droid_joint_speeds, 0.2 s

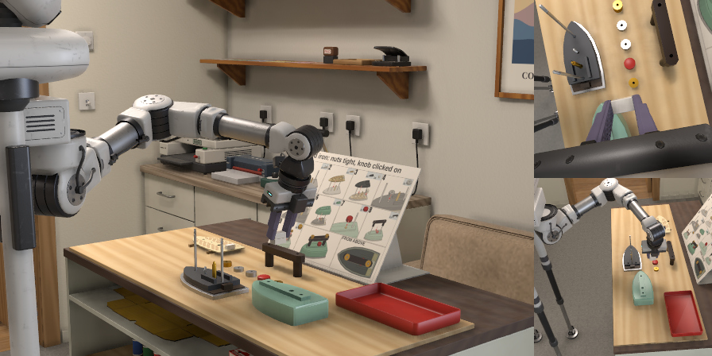R joints -33 107 95 100 83 102 25, 728 -71 149, -1 37 -93, 100 0 -1, 30. Torso joints 653. Base. Camera -355 -1483 580, 59 79 -17, 80 -60 0

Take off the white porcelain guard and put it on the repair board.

[0.29, -0.28, 0.31, -0.36, 0.28, -0.20, 0.06, 0.80, 0.000, 0.000, 0.000, 0.00]
